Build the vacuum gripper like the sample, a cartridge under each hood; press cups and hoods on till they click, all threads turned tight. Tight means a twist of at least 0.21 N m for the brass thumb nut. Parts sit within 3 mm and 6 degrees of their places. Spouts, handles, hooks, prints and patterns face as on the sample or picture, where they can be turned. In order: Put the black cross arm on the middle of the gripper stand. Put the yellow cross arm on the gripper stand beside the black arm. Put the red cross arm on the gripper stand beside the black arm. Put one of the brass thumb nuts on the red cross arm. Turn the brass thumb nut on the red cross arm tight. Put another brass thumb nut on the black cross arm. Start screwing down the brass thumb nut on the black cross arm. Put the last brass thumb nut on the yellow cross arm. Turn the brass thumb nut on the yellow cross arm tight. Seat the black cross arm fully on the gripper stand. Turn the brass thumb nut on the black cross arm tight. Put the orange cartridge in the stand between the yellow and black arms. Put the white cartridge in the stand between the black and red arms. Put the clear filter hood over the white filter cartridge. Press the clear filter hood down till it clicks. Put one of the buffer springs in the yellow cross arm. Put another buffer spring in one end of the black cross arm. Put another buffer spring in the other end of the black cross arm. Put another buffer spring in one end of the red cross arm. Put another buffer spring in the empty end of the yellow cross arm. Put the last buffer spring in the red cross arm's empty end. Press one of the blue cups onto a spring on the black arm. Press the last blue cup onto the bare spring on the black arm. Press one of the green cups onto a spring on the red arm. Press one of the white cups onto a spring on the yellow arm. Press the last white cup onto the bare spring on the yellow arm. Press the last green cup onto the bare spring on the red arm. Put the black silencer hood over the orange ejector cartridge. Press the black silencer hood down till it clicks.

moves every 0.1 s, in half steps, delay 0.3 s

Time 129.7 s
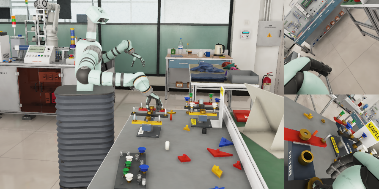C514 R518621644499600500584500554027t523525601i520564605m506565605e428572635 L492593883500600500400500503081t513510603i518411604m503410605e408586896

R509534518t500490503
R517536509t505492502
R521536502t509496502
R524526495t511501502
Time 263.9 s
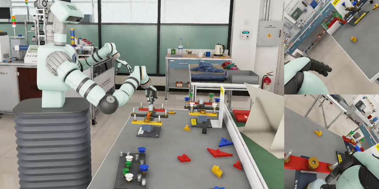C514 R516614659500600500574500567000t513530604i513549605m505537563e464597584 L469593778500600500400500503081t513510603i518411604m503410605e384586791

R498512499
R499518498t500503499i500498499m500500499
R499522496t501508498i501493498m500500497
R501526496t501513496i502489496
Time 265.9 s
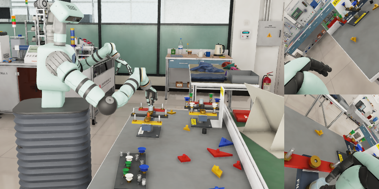C514 R516615658500600500574500567006t513526605i513552606m505537563e463598583 L469593778500600500400500503081t513510603i518411604m503410605e384586791

R487500395500494500500i501504500
R487508389e450502423
R488512391500496500500i500499500e444502431
R489514395500496500500e443496436
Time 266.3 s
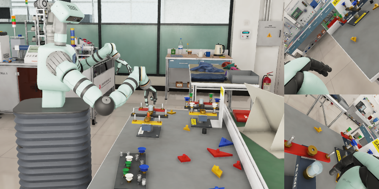C514 R514613643500600500572500569027t513513605i513568605m505537563e458596570 L469593778500600500400500503081t513510603i518411604m503410605e384586791

R489514395498496501500e442492440
R489516395498496501500e444492446
R489516393500494500500e444490452
R489518393e446490458
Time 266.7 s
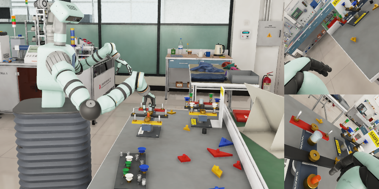C514 R512617620500600500570499572027t513512604i513567605m505537563e445596555 L469593778500600500400500503081t513510603i518411604m503410605e384586791

R489518395498496501500e450490465
R490520397498496501500e454492472
R490518397498496501500e460492477
R487520395498496501500e466494483
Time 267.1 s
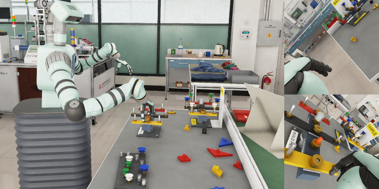C514 R510621596500600501567499574028t513512604i513567605m505537563e432594546 L469593777500600500400500503081t513510603i518411604m503410605e384586791

R487520395500496500500
R490522397500496500500
R490524397498496501500
R488524397498496501500
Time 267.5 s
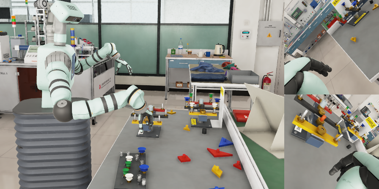C514 R508625573500600501565499576028t513512604i513567605m505537563e424592541 L469593777500600500400500503081t513510603i518411604m503410605e384586791

R489526401498496501500
R490526405498494501500
R493524427
R494522454
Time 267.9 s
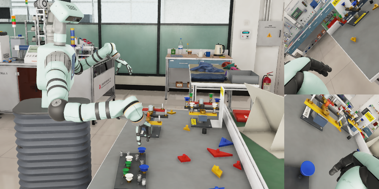C514 R506632550500600501562499578028t513512604i513567605m505537563e422591540 L469593777500600500400500503081t513510603i518411604m503410605e384586791

R497512478
R498502494
hold
hold
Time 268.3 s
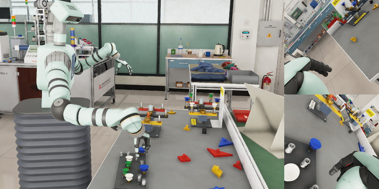C514 R505636538500600501561499579028t513512604i513567605m505537563e424591541 L469593777500600500400500503081t513510603i518411604m503410605e384586791

hold
hold
hold
hold
hold
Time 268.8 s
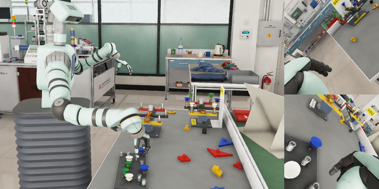C514 R505637538500600501561500579028t513512604i513567605m505537563e424591541 L469593777500600500400500503081t513510603i518411604m503410605e384586791

R495508506t500504500i500496500
R495520506498498499500t500505500i500495500
R497526503
R499528502500500500500t500504500i500496500
R499524502t500504500i500496500
R498518501i500496500
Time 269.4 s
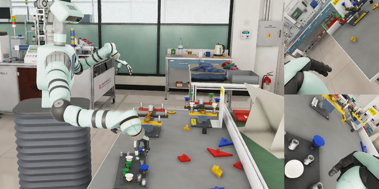C514 R504641539500600500560500580022t513516604i513563605m505537563e424593542 L469593777500600500400500503081t513510603i518411604m503410605e384586791

R498508501t500504500i500496500
Rt499504500i499496500
Rt499504500i499496500
Rt500504500i500496500
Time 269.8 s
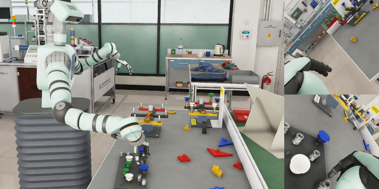C514 R504645539500600500560500580016t513519604i513559605m505537563e425595543 L469593777500600500400500503081t513510603i518411604m503410605e384586791

Rt500504500i500495500
Rt500504500i501495500
Rt500504500i501495500
Rt500504500i501495500
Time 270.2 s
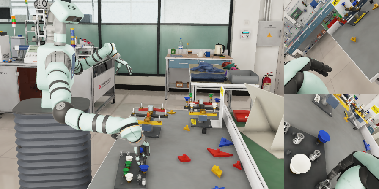C514 R504645539500600500560500580009t513524605i513554605m505537563e425595543 L469593777500600500400500503081t513510603i518411604m503410605e384586791

Rt500505500i500495500
R498494499t500503499i500497499m500500499
R498476499t501507497i501493497m500500498
R497456505t501511496i502490496m500500497
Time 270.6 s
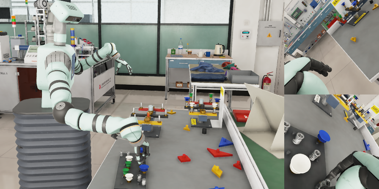C514 R504645539500600500560500580005t513527605i513550606m505537563e425595543 L469593777500600500400500503081t513510603i518411604m503410605e384586791

R494436529500498500500e483486486
R491424555502494499500i502490497m500500497
R488430577502494499500
R486440592502494499500m500500497
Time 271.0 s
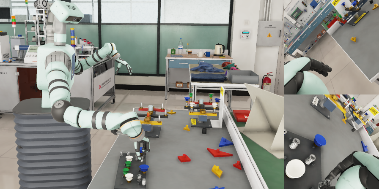C514 R504639540500600500560500580003t513527604i514549605m505537560e424593542 L469593777500600500400500503081t513510603i518411604m503410605e384586791

R486448598504494499500
R486454600504494499500
R485460603502494499500m500500498
R485462603502492501500e515498502
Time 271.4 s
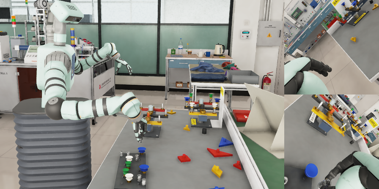C514 R502624560501600500556499583003t513528604i514549605m505537557e419588538 L469593777500600500400500503081t513510603i518411604m503410605e384586791

R485464603504492501500
R486466605504494499500m500500498
R486468607504494499500
R486472607504494499500e543504518
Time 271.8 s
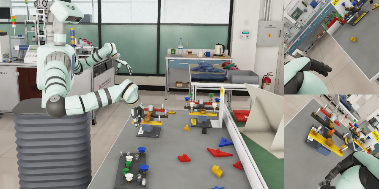C514 R499616583501600501552499585003t513528604i514549605m505537555e422587538 L469593777500600500400500503081t513510603i518411604m503410605e384586791

R485478603502494499500e549510525
R486482598502494499500e550512529
R491494574504496499500
R493502546504496499500t502511497m500501499
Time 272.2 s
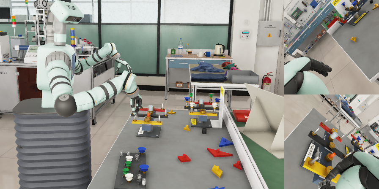C514 R496610606501600502548498588003t513528604i514549605m505537554e431587541 L469593777500600500400500503081t513510603i518411604m503410605e384586791

R494502521
hold
hold
R499498498
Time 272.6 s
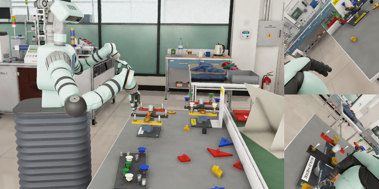C514 R494610617502600503546497589003t513528604i514550605m505538553e436589545 L469593778500600500400500503081t513510603i518411604m503410605e384586791

hold
hold
R500498500
R504500499501500502500
R504504499499500504500
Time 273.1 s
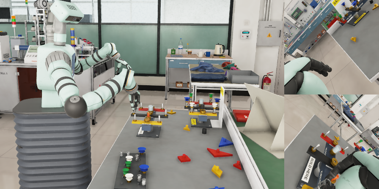C514 R494610617502600503546496589003t513528604i514550606m505538553e436589545 L469593777500600500400500503081t513510603i518411604m503410605e384586791

R502506499499500504500
R499508498
R498508499501500502500
R498508499
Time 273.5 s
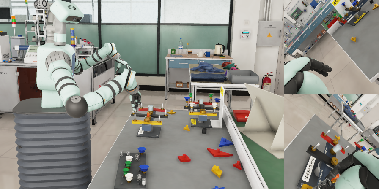C514 R495612617499600503546498589003t513528604i514550606m505538553e437589546 L469593777500600500400500503081t513510603i518411604m503410605e384586791

R498508499
R498508501
R498508501
R499508498
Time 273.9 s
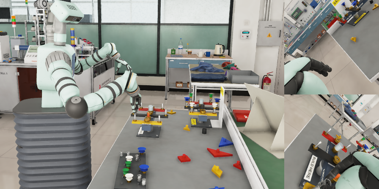C514 R495614617498600503546498589003t513528604i514550606m505538553e437590546 L469593777500600500400500503081t513510603i518411604m503410605e384586791

R499508498
R498506501
R498506501
R500508500
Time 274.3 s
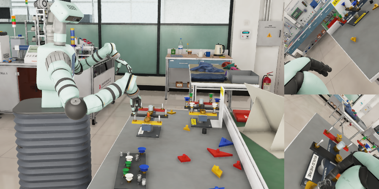C514 R495616617498600503546498589004t514528604i514550605m505538553e436592546 L469593777500600500400500503081t513510603i518411604m503410605e384586791

R500510500
R498510501
R498508501
R500508500
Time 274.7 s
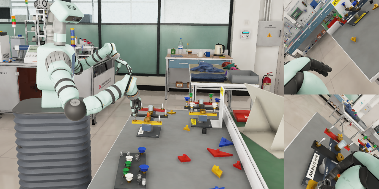C514 R495618617498600503546498589004t514527604i514549605m505538553e435593547 L469593777500600500400500503081t513510603i518411604m503410605e384586791

R500506500
R498504501
hold
hold
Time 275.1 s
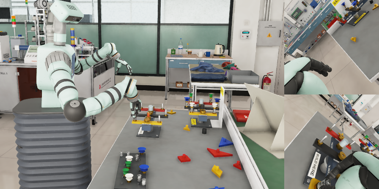C514 R495621617498600503546498589004t514527605i514549605m505538553e435594547 L469593777500600500400500503081t513510603i518411604m503410605e384586791

Rt501508498i500493498
Rt500503499i500498499
Rt500499500i500501500
R499498498t500499500
Rt500498500i500502500
Rt500498500i500503500
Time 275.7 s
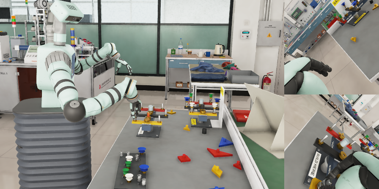C514 R495621617498600503546498589005t514526605i514549605m505538553e434594547 L469593777500600500400500503081t513510603i518411604m503410605e384586791

Rt500494500i500507500m500500501
Rt499490500i499512500m500499504
Rt499488500i499514500m500500505
Rm500500505
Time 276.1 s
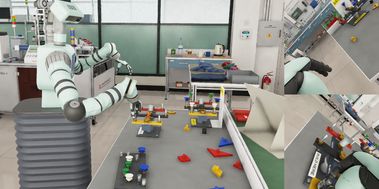C514 R495621617498600503546498589008t514524605i514551605m505538553e434594547 L469593777500600500400500503081t513510603i518411604m503410605e384586791

Rm500500505
Rm500499504
Rm500499503
Rm500499502
